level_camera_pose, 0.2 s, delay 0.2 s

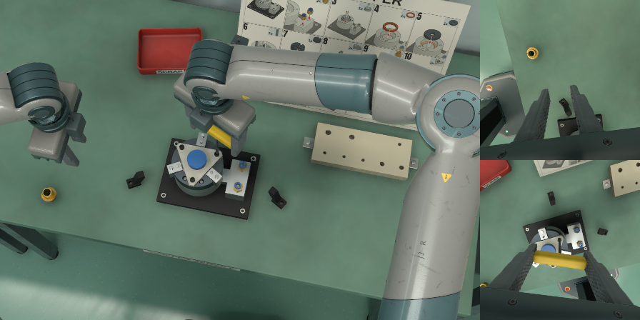R -32 1114 423, 0 100 0, 81 0 -58, 79. L -295 1169 415, 0 100 0, 20 0 98, 36. Base. Camera 1328, 1 95 32, 100 -1 0
R492778356500600500581500442079 L426792354500600500520500598036 B500500500

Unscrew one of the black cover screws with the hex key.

R492780356500600500532500405069
